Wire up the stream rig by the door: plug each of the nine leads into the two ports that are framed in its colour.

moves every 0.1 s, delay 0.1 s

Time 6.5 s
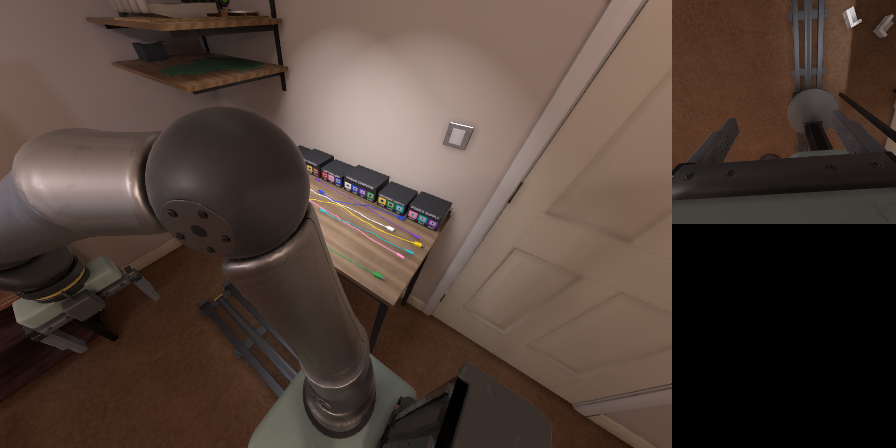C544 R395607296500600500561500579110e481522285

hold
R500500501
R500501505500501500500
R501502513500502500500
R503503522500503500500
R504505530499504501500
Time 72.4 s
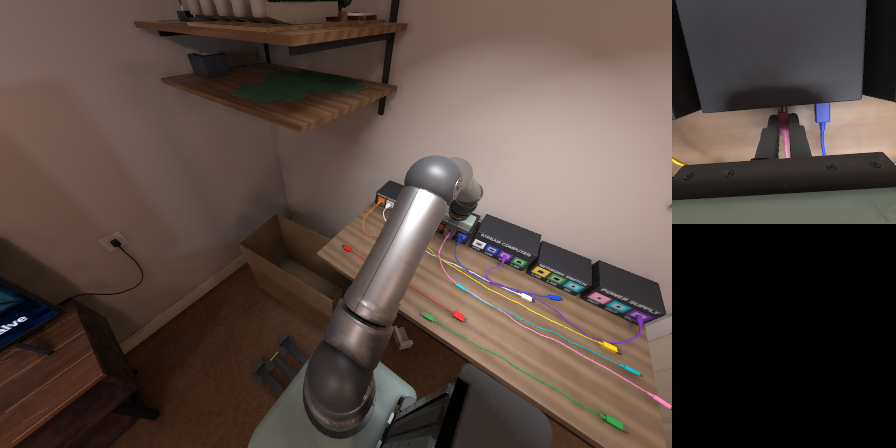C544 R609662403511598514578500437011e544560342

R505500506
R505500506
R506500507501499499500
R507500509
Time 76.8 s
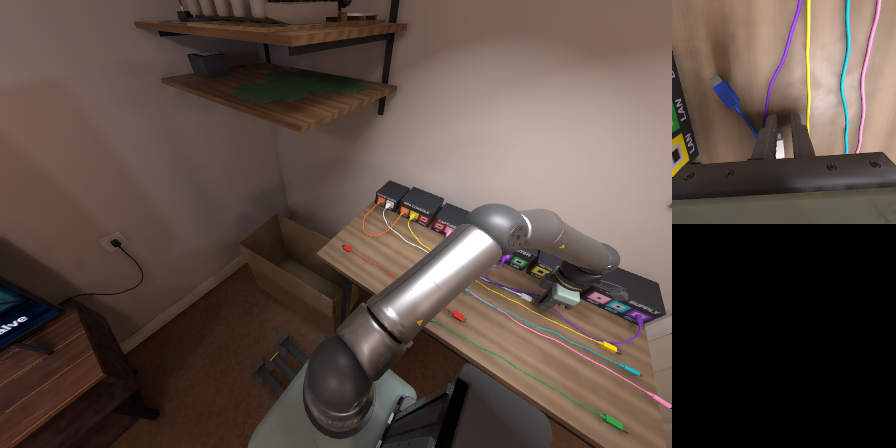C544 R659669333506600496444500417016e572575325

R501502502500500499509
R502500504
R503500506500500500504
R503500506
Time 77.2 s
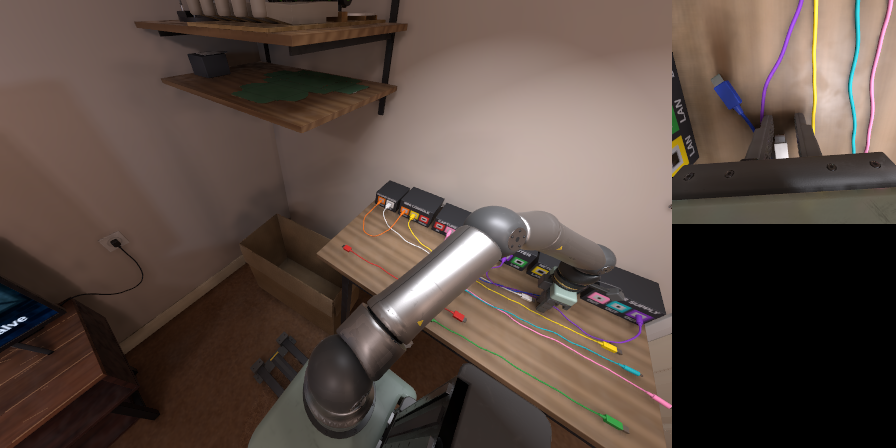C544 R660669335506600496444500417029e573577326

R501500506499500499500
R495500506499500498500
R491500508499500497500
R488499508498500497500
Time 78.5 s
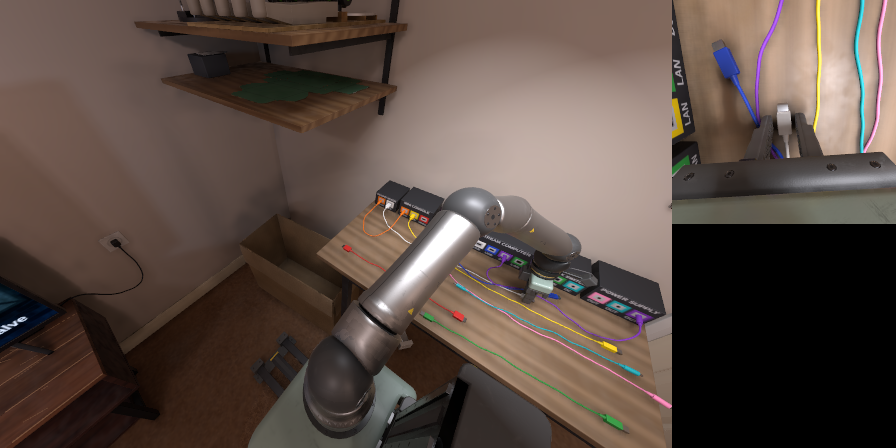C544 R652669340515598490444500417025e563571334

hold
hold
hold
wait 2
R494492494
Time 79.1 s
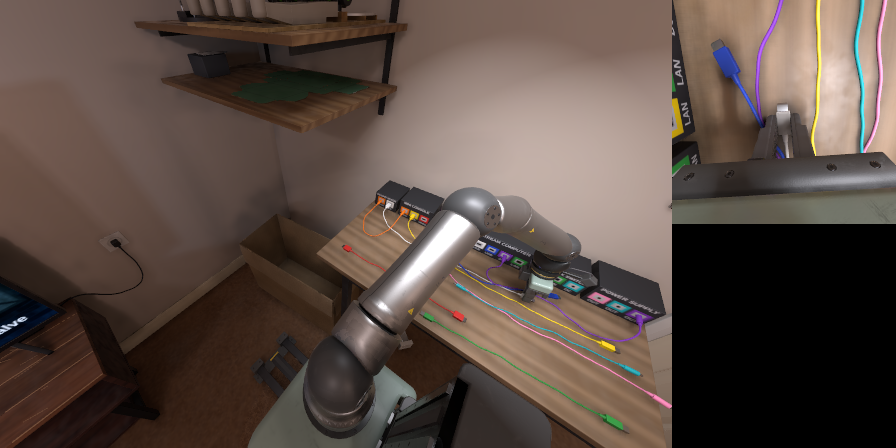C544 R652669340515598490444500417015e563571334

R487484488500499500500
R477479482500492500500
R468481481500484500500
R463479494500477500500
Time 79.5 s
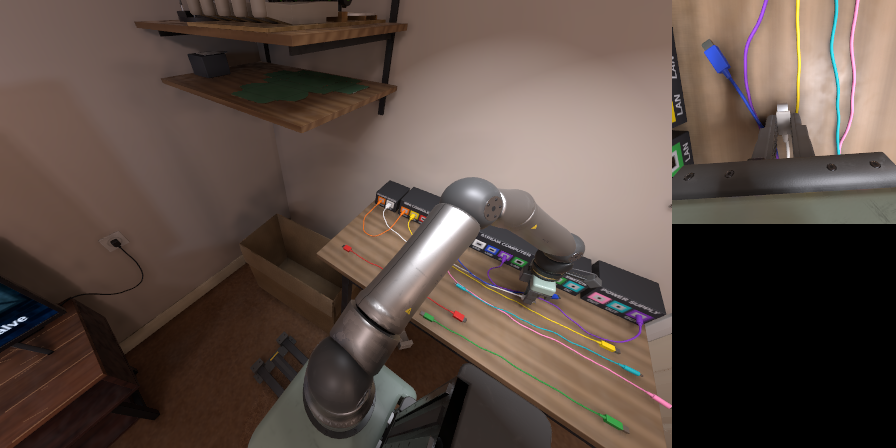C544 R642661333516598492455500411015e555558330

R464479510499473500500
R470482524499470500500
R476486533500468501500
R485493538500467501500
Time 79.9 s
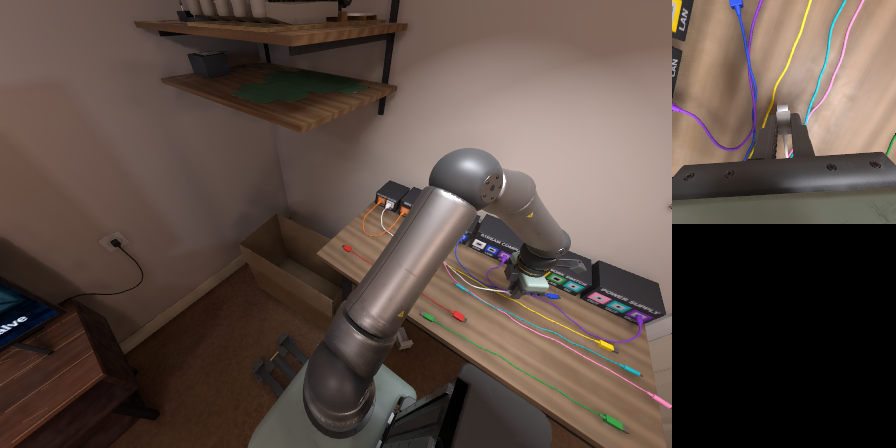C544 R630654340518598499493500400015e545545324

R491499542500466500500
R495502544500466500500
R495503544500468500500
R496504545501470500500
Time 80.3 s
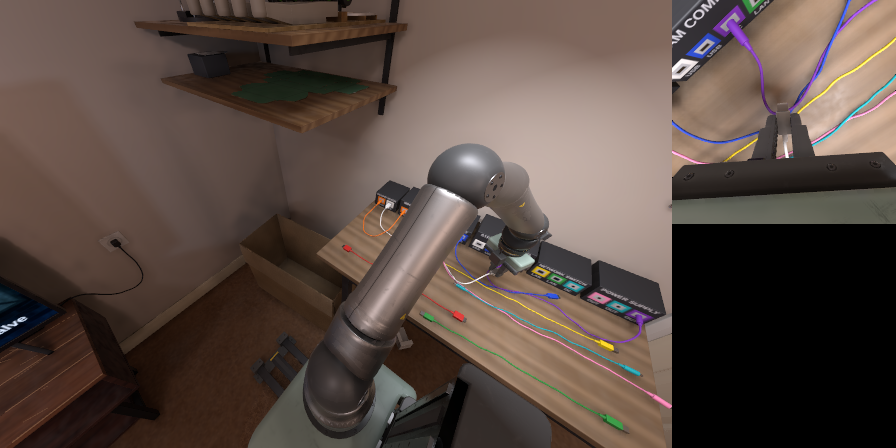C544 R626653359516598507543499410015e547547325

R497505545501472500500
R502510542500477499500
R506515538500483499500
R508515527501491500500
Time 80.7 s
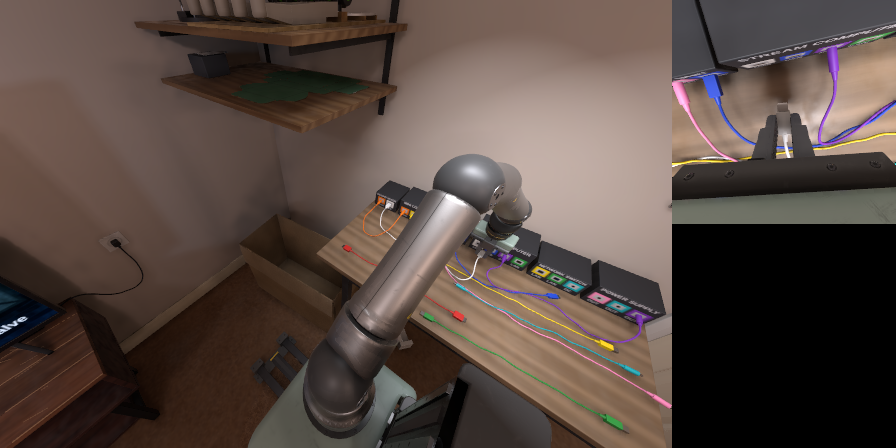C544 R626657378513598513575499434015e553555330

R509512515
R506506507
R502502502500500500500
hold
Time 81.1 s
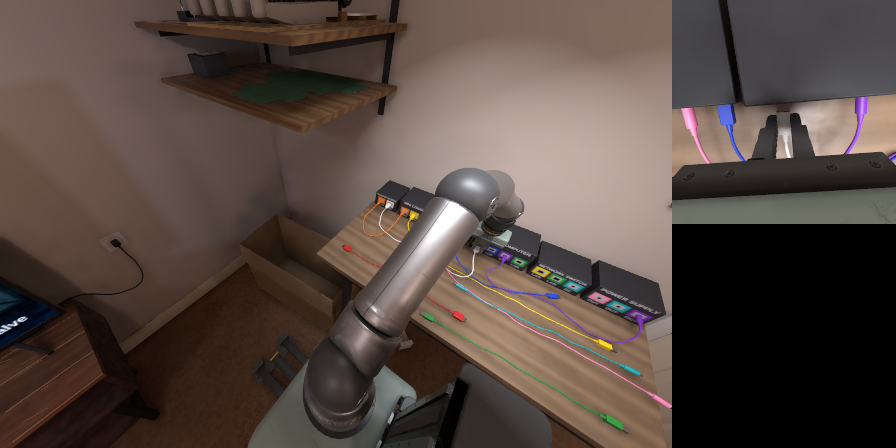C544 R628661385512598515578500437015e556560332

hold
hold
hold
R501500502
R503500504
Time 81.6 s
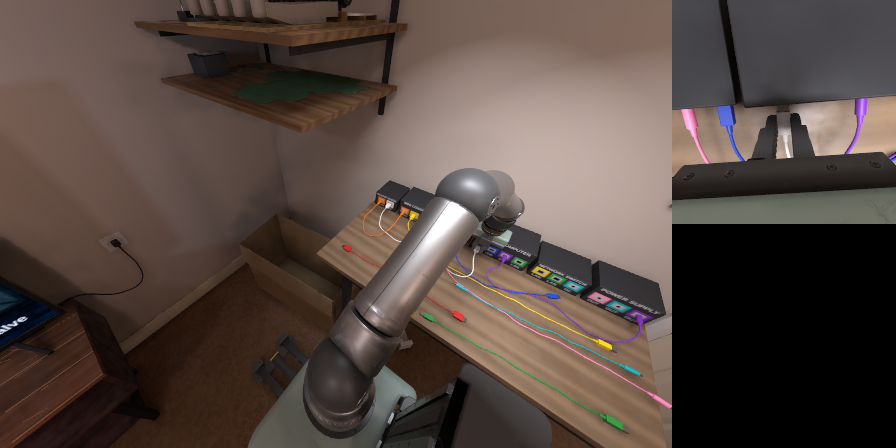C544 R629661385512598514578500437015e556560332

R504500505
R505500506
R505499507
R506500508
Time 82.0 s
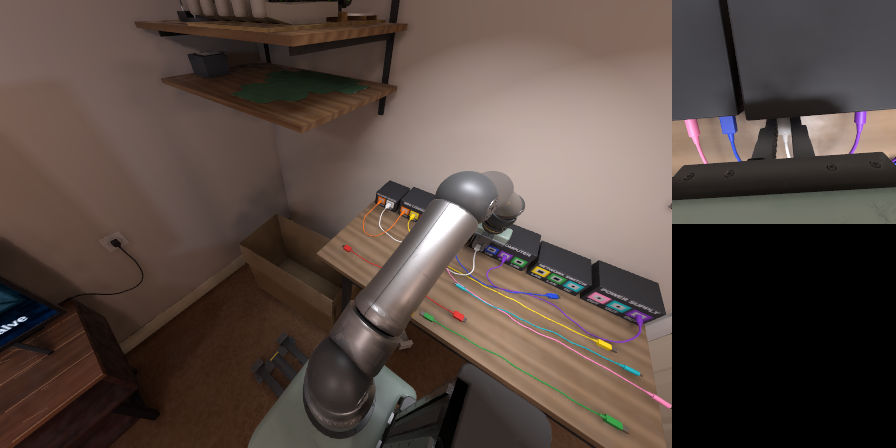C544 R631661387511598513578500437015e557563334

R508500509
R507500509
R504500504
R501500501
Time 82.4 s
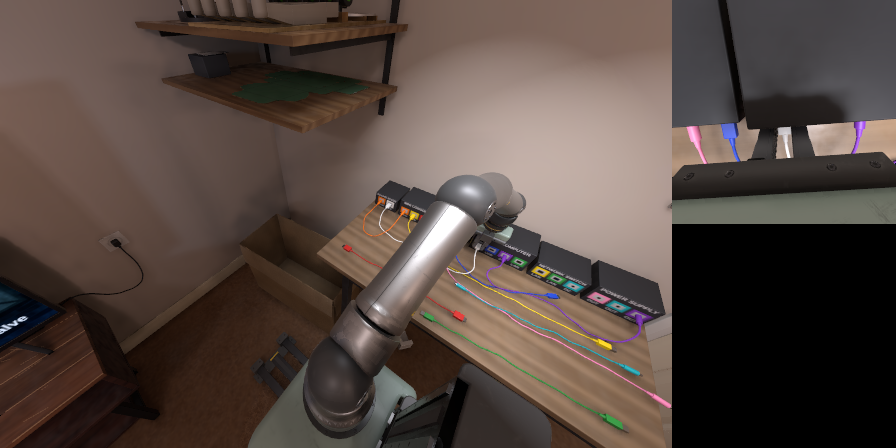C544 R631661388511599513578500438015e558564334

R500500500
hold
hold
R500500500500500500510
R500500500500500500509
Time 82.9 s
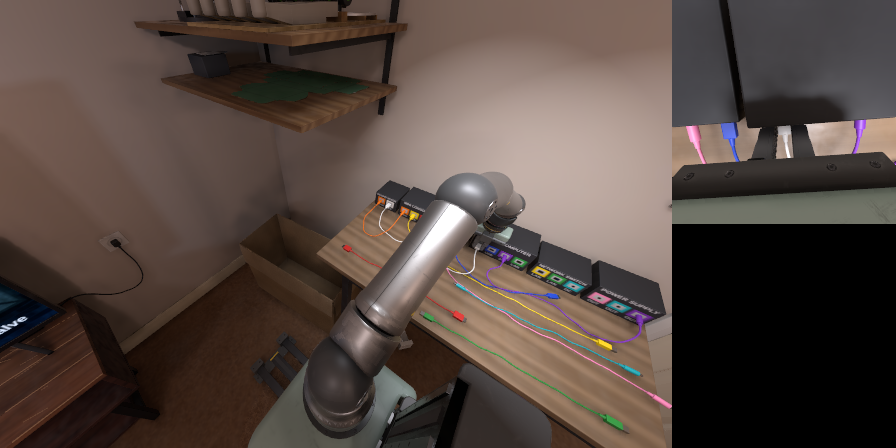C544 R631661388512598514578500438022e557563334

hold
hold
R499498499
R495490495
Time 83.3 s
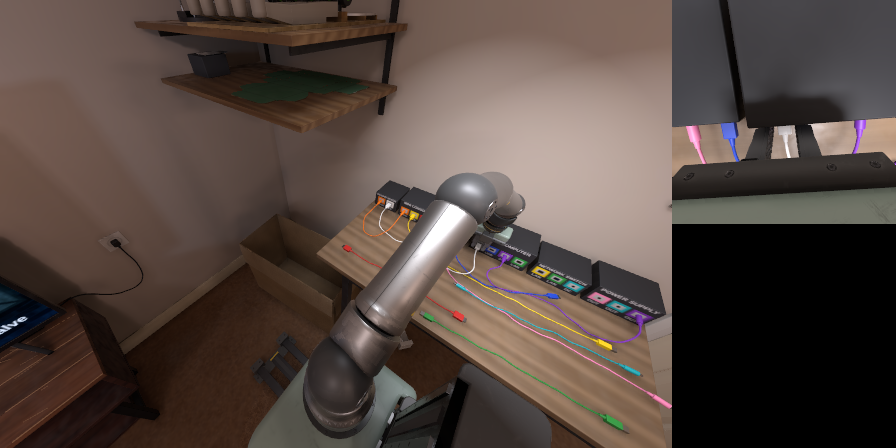C544 R630660387512598514578500438024e557563333

R489482490500500500507
R475476487500496500500
R460476488500492500500
R449484495500488500500
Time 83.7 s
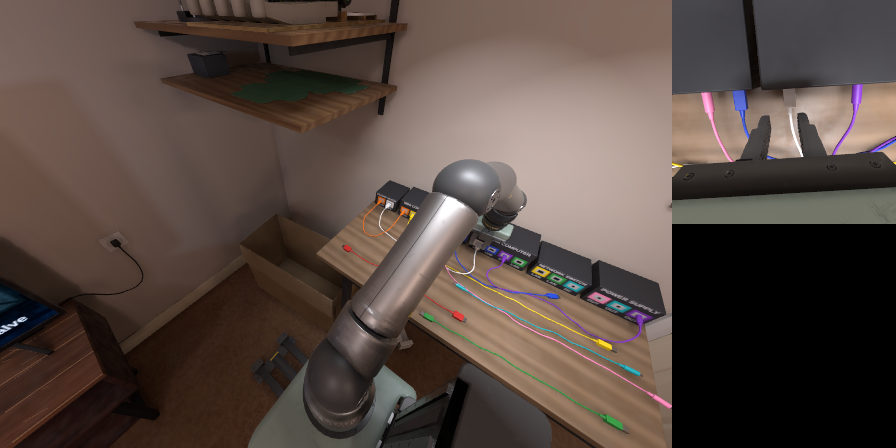C544 R620651383511598515582500442031e549550328

R445495502499483501500
R444500505499480501500
R445500506500479500500
R445500505500478500500
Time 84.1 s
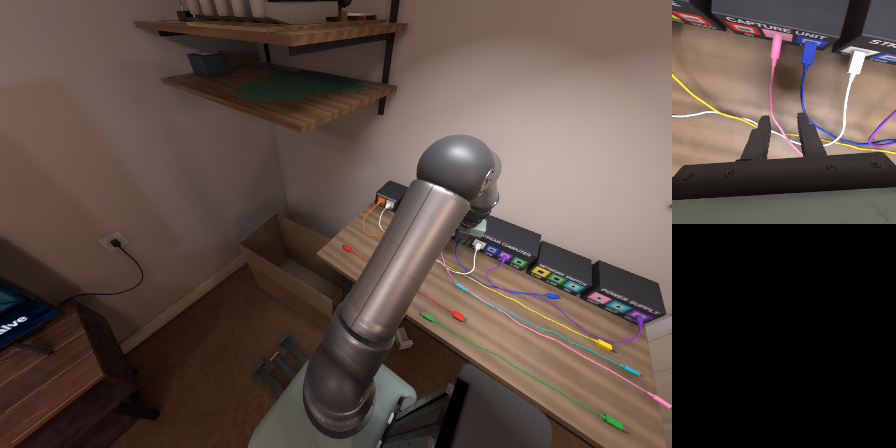C544 R592650385506598518596499472031e538540323

R445500505499476501500
R446500505499475501500
R447500505500475500500
R447500505500475500500
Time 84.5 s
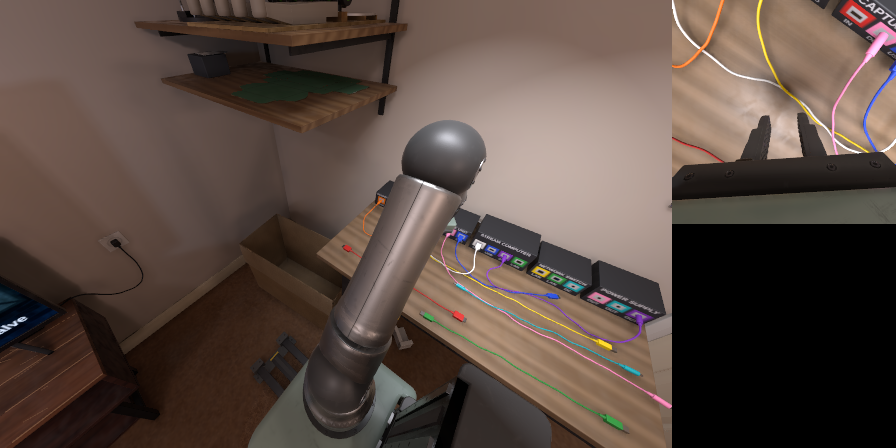C544 R568650387499598518599499511031e531535319

R446500505499475501500
R446500506499475501500e491494495
R446500506500475500500
R446500505500477500500
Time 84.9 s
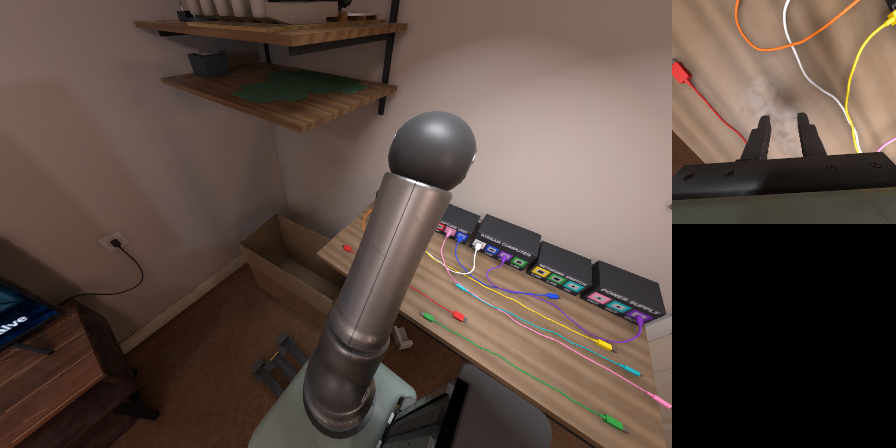C544 R547650389493598516590499543031e526532317

R444501505499478500500
R444502505500479501500
R446504505500481501500
R451511505500485500500
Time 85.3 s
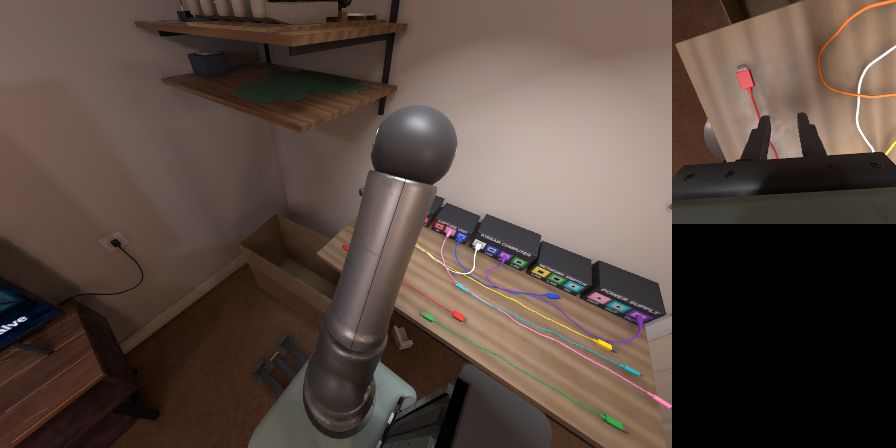C544 R520652391488599512570500572031e520531319

R458516504500488500500
R470515503500493500500
R482512502500497500500
R491506501
